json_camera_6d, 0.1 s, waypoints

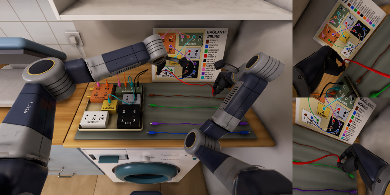R 315 -28 604, -15 67 72, 24 -69 69, 0, tips 15 37 124, 16 59 126, 7 45 63, -10 43 56, -22 42 51. L 64 -128 644, -6 52 85, -33 79 -51, 1, tips 15 -36 123, 16 -58 124, 6 -45 63, -10 -43 56, -22 -42 51. Base. Head 0 48. Camera 1454, 0 -67 -75
{"right": {"position": [0.315, -0.028, 0.604], "rotation": [-0.958, -0.279, 0.060, 0.243, -0.686, 0.686], "gripper": 0.000, "thumb": [0.015, 0.037, 0.124], "index": [0.016, 0.059, 0.126], "middle": [0.007, 0.045, 0.063], "ring": [-0.010, 0.043, 0.056], "little": [-0.022, 0.042, 0.051]}, "left": {"position": [0.064, -0.128, 0.644], "rotation": [0.940, 0.317, -0.122, -0.334, 0.794, -0.507], "gripper": 0.001, "thumb": [0.015, -0.036, 0.123], "index": [0.016, -0.058, 0.124], "middle": [0.006, -0.045, 0.063], "ring": [-0.010, -0.043, 0.056], "little": [-0.022, -0.042, 0.051]}, "base": [0.000, 0.000, 0.000], "head": [0.000, 0.839]}

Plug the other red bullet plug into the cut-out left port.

{"right": {"position": [0.281, -0.072, 0.610], "rotation": [-0.939, -0.328, -0.102, 0.172, -0.704, 0.689], "gripper": 0.000, "thumb": [0.017, 0.049, 0.120], "index": [0.018, 0.048, 0.122], "middle": [0.007, 0.045, 0.063], "ring": [-0.011, 0.043, 0.056], "little": [-0.021, 0.041, 0.052]}, "left": {"position": [0.050, -0.145, 0.613], "rotation": [0.962, 0.128, -0.242, -0.243, 0.806, -0.540], "gripper": 0.000, "thumb": [0.016, -0.044, 0.121], "index": [0.017, -0.051, 0.122], "middle": [0.006, -0.045, 0.063], "ring": [-0.010, -0.043, 0.055], "little": [-0.021, -0.041, 0.051]}, "base": [0.000, -0.001, 0.000], "head": [-0.004, 0.836]}
